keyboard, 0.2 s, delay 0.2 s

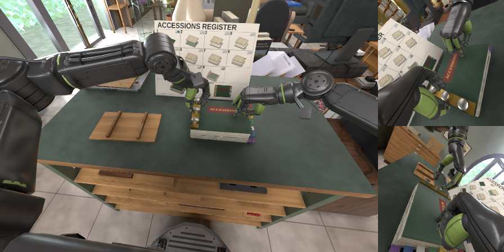R 171 374 380, -34 93 11, -89 -35 30, 0, tips 21 44 80, 17 50 125, 6 44 75, -10 40 66, -20 34 61. L 26 339 390, 0 100 -1, -75 0 -67, 33, tips 16 -23 124, 23 -71 125, 6 -71 125, -10 -40 66, -22 -39 60. Base. Head 7 49. Camera 443, 0 75 66, 100 0 0

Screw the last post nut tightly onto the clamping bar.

L> f10 q1
